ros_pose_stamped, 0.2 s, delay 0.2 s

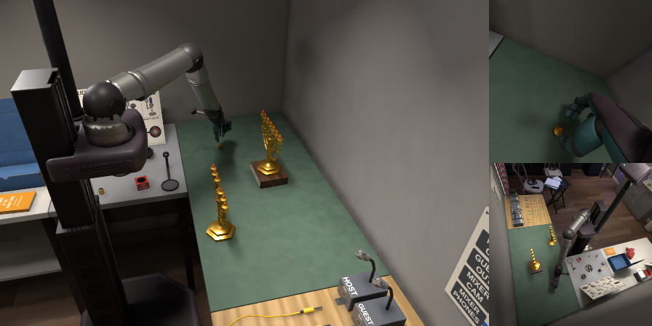R 473 502 71, 0 0 -100, 51 86 0, 36, tips 15 21 124, 24 72 125, 7 73 125, -10 40 66, -21 39 60. Base. Camera 205 -1036 1024, 20 79 -58, 97 -24 0
pose: {position: {x: 0.4731, y: 0.5025, z: 0.0707}, orientation: {x: -0.264, y: -0.964, z: 0.000, w: 0.001}}
gripper: {position: 0.0363}
thumb: {thumb_x: 0.0145, thumb_y: 0.0211, thumb_z: 0.1240}
index: {index_x: 0.0239, index_y: 0.0721, index_z: 0.1254}
middle: {middle_x: 0.0065, middle_y: 0.0727, middle_z: 0.1250}
ring: {ring_x: -0.0099, ring_y: 0.0402, ring_z: 0.0659}
little: {little_x: -0.0215, little_y: 0.0394, little_z: 0.0599}
base: {forward: 0.0000, left: 0.0000, turn_left: 0.000}

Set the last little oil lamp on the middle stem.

pose: {position: {x: 0.4745, y: 0.5025, z: 0.0582}, orientation: {x: -0.263, y: -0.965, z: -0.001, w: -0.001}}
gripper: {position: 0.0361}
thumb: {thumb_x: 0.0147, thumb_y: 0.0218, thumb_z: 0.1241}
ring: {ring_x: -0.0099, ring_y: 0.0403, ring_z: 0.0655}
little: {little_x: -0.0213, little_y: 0.0394, little_z: 0.0599}
